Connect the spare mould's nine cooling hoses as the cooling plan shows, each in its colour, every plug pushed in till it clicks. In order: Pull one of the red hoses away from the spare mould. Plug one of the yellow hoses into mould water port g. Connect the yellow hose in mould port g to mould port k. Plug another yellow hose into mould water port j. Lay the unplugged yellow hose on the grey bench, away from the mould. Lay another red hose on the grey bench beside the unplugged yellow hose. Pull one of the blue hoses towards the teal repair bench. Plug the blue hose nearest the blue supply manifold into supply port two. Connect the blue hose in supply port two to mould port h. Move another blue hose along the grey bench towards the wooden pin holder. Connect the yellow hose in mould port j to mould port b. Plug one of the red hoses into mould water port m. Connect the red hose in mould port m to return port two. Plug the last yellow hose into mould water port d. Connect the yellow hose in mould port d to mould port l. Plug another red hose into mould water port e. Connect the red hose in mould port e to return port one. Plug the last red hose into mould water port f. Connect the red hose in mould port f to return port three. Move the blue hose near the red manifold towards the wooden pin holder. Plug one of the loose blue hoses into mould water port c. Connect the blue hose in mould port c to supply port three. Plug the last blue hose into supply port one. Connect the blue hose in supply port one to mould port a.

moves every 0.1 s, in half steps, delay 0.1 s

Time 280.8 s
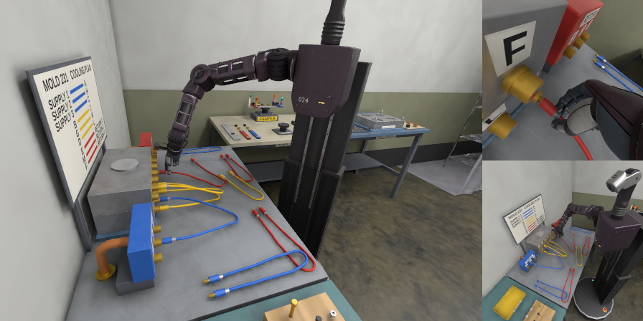C526 R425632479493597475463521591010t512529605i520555606m506547607r492534555l482532550e464530497

Rt503521492i499488497m499488494r500500497l501500498
Rt502517494i499492498m499489495
Rt502514495m499490496l501500498
Rt502517494i499493498m499489495r500500498l501500498
Rt503519492i499492497m499488494r499500498
R501498497t503521491i499491497m498487493r499500498l500500498
Rt503524490i499490497m497486493r500500498l500500498
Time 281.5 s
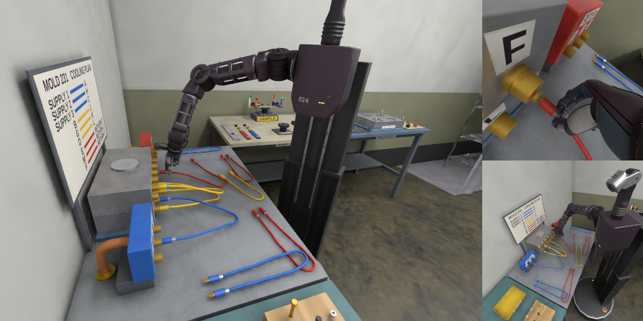C526 R425632479493597475463521591006t513530604i519550605m508547606r492534551l483533546e464530496

R499498498r500500498
R492496497502492495500r500501498l500501498
R486494497504484490500t503524489m498485492
R478494494503486492500
R474496489i499491496m498485492r500501499l500501499
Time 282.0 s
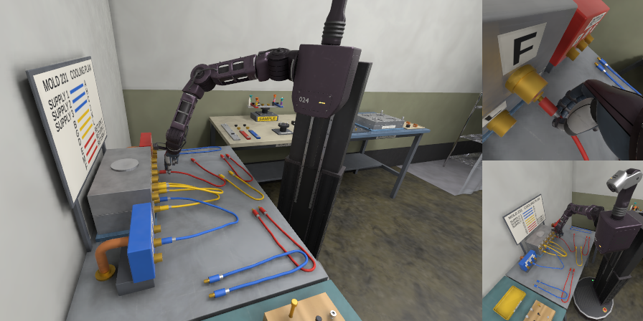C526 R425631480500597477458521588005t512530604i519549605m506547606r492534548l482534544e464530496

R472496484
R471498482
R476498484
hold
hold
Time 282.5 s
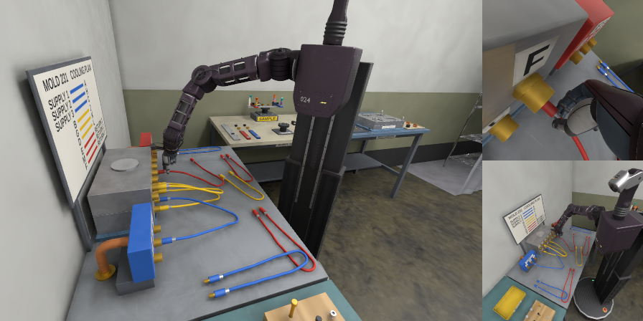C526 R423631480502597478457521588005t511529605i519548604m507545606r492535548l482535543e464531494

hold
R484496487498500501500t504523491i499494498m497489494r500501500
R492498490t503511496i500501500m498498497r500500503l501499502
R498500496500500500500t502496499i501508501m499508499r500499507l500499504
R504500500t502491500i502510501m500513500r500499505l500499506
R505498502t502489501i502510501m499513500l500499505
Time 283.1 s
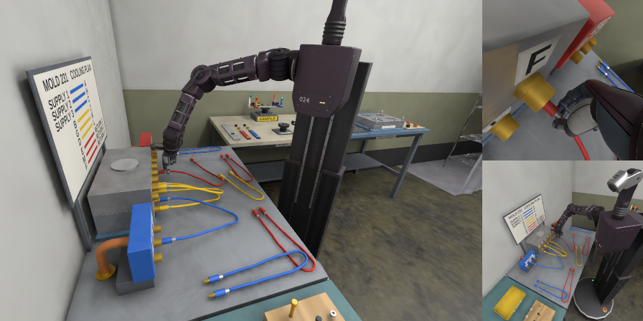C526 R423631480502597478457521588008t511529604i519550604m506548605r492535550l482534545e464530495

R508494503i501505500m499508500r500500502
R506484504t500497500i500501500m499502500
R506474508500502500500
R514462522503516501500t500501500
R525458539505534502500r500499501
